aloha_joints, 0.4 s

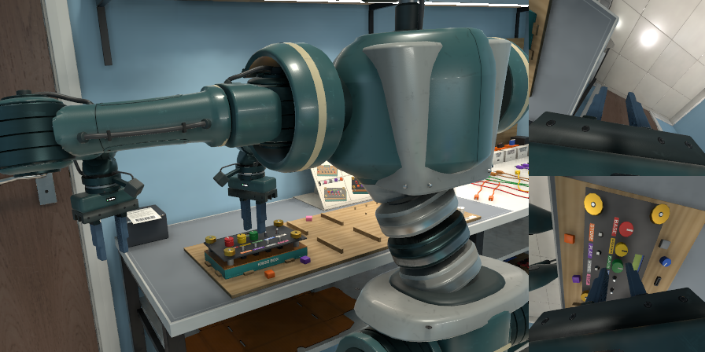R joints 68 -4 -83 81 -113 95 149, 391 109 89, 0 0 -100, 91 41 0, 31. L joints 94 88 -105 112 86 -80 -138, 358 435 124, 0 0 -100, -31 95 0, 35. Torso joints 416. Base. Camera -488 539 448, 86 -45 -24, -48 -88 -6
[1.636, 1.531, -1.831, 1.950, 1.502, -1.393, -2.406, 0.31, 1.187, -0.072, -1.444, 1.422, -1.977, 1.655, 2.599, 0.28, 0.416, 0.000, 0.000, 0.000]

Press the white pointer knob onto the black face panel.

[1.636, 1.531, -1.831, 1.950, 1.502, -1.393, -2.406, 0.31, 1.203, 0.206, -1.451, 1.736, -1.917, 1.664, 2.315, 0.31, 0.416, 0.000, 0.000, 0.000]
